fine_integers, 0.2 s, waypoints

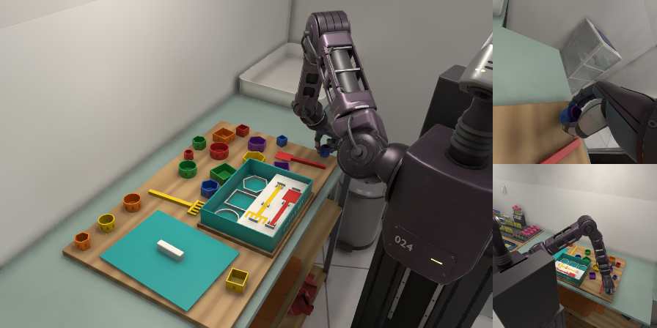R -254 -429 57, 0 0 -100, -87 50 0, 26, tips 13 20 105, 20 58 105, 5 59 105, -8 34 52, -18 33 47. Base. Camera 745 107 773, -62 -53 -58, -67 74 5
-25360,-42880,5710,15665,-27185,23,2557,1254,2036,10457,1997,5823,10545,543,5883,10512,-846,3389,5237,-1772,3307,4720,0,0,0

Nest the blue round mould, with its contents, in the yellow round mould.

-22876,-43502,8754,16773,-26634,0,1067,1349,3284,10180,1902,5227,10429,537,5311,10303,-846,3389,5037,-1682,3308,4606,2,-4,2
